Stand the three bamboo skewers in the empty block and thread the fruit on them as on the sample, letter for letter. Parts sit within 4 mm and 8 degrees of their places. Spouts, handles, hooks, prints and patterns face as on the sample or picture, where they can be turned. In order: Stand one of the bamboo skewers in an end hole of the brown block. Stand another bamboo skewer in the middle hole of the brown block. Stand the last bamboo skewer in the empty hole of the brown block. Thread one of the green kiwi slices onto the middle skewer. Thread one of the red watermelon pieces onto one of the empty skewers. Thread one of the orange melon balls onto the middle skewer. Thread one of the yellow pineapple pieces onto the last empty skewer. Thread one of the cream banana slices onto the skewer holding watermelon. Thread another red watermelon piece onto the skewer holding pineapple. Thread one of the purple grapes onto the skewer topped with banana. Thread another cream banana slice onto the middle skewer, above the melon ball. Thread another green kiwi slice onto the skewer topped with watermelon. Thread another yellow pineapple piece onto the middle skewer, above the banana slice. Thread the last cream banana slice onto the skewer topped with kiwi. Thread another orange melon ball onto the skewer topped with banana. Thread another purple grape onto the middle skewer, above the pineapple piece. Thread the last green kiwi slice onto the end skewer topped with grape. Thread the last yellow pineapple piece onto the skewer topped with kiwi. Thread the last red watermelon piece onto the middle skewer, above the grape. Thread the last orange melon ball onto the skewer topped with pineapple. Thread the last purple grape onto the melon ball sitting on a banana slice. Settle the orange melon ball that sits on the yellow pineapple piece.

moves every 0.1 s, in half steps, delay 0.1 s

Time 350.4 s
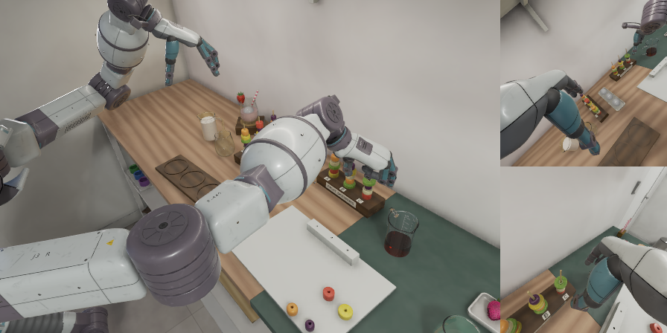C537 R561651419513595529587503451056t522507653i522613655m509554592e460600326 L445593485500600500405500469119t521514652i530370654m506370654e356616533

R461492414504500497500t500511500i500490500
R462494412504500500500t500510500i500489500
R462498412504502500500t500509500i500489500
R463502415503502499500t500508500i500489500
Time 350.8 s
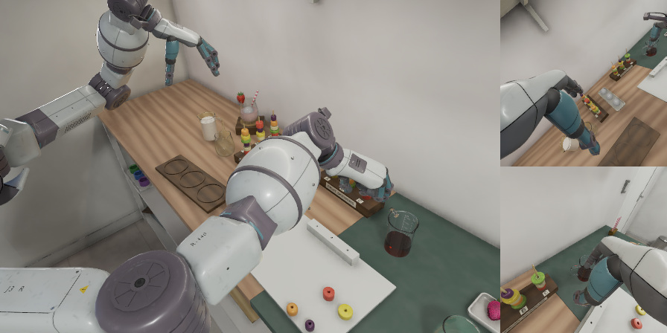C537 R553650402516594532587502451038t521519653i521601655m509554592e458599303 L445593486500600500405500469119t521514652i530370654m506370654e356616533

R462508417503500499500t500507500i501489500
R462514417503500499500t501502499i501495499
R463520415504500497500t500498500i500499500
R464528418504500497500t500501500i500498500e462510408
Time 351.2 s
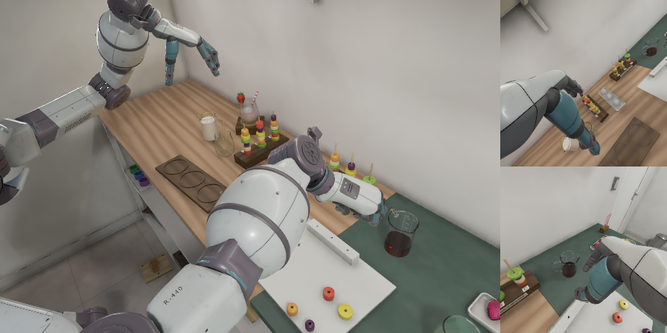C537 R546652385518592534587501450026t522526653i522590654m509554592e453600283 L445593486500600500405500469119t521514652i530370654m506370654e356616533

R466534419503500499500t500503500i500496500
R466538423503500499500t501512498i502487498m500500497
R467540426504500497500t500502500i500499500m500500501
R467544426504500497500
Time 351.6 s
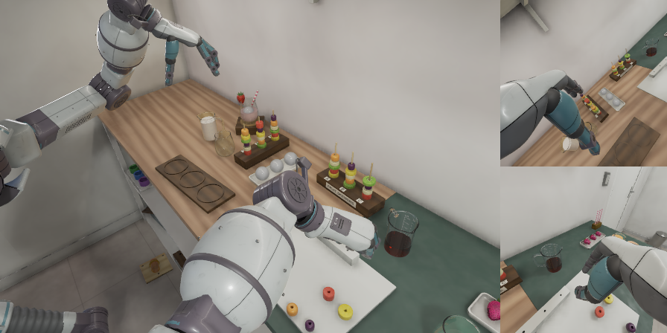C537 R539658368520591536587500450017t522531652i523583654m509554591e445603265 L445592486500600500405500469119t521514652i530370654m506370654e356616533

R467546426
R467544426503500499500
R467544429504500497500t500499500
R468542431504502497500
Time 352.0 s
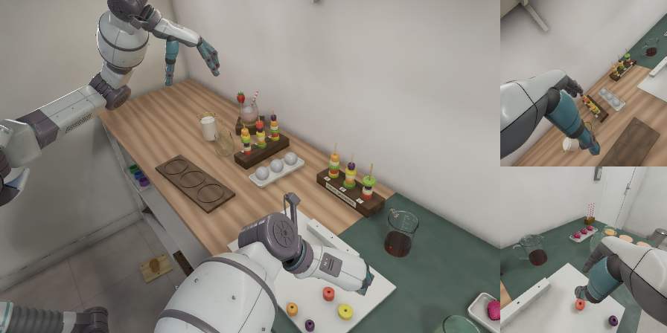C537 R531669352522590538587500450022t522528653i522588655m509554593e433609247 L445593486500600500405500469119t521514652i530370654m506370654e356616533

R472538438504502497500e454512449
R479530450503500499500e462506460
R485518468e474502473
R492510485
